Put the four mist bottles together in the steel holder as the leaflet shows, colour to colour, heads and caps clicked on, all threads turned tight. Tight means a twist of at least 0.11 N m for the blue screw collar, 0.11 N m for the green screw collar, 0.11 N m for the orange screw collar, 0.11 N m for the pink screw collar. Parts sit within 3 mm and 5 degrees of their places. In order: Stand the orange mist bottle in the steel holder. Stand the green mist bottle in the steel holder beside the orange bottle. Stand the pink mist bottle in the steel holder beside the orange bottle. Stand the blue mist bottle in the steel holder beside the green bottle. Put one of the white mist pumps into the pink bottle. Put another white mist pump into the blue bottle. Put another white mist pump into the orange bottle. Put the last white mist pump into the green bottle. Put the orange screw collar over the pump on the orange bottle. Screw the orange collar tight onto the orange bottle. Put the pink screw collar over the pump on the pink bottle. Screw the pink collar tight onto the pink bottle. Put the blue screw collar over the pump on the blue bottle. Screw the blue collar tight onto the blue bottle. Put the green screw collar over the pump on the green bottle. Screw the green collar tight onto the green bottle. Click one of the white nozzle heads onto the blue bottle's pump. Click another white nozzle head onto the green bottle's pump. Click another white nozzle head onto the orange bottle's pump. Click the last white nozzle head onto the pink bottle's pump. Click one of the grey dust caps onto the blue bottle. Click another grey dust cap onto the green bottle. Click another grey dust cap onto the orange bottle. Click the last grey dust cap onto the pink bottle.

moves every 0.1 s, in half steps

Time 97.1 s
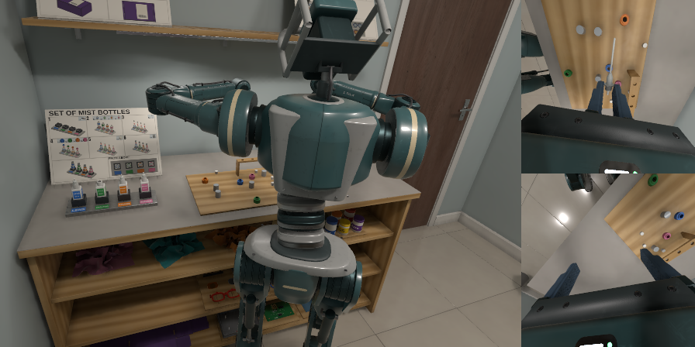C526 R558605541499600500401499516110e627563513 L486616549500600500486500599016e425567505

L500540500
L500546500
L500528500
hold
hold
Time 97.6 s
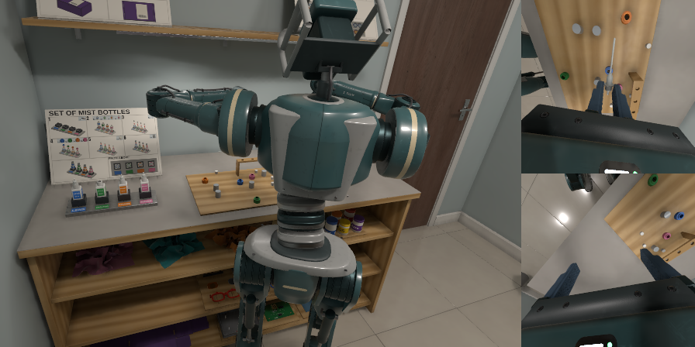C526 R558605541499600500401499516110e627563513 L486623549500600500486500599016e425569505

L474496488506492498500
L446494477512484499500
L420496465518478497500
L402498458523472494500
L388498453527468491500
